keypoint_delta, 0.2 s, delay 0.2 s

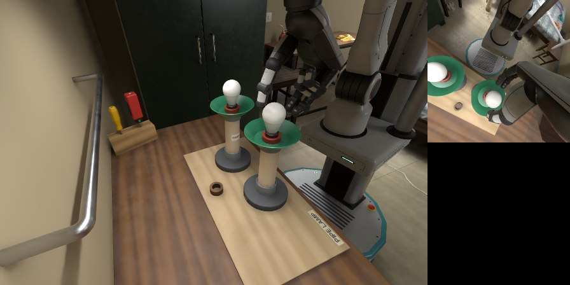R 140 233 462, -39 91 -16, 84 42 35, 81, tips 21 16 176, 34 118 178, 9 118 178, -14 58 92, -30 54 82. Base. Camera 555, -4 59 81, 100 6 0

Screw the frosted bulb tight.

R550450539484492494515507507t500490500i500509500m500509500r500499501l500501502 B500500500
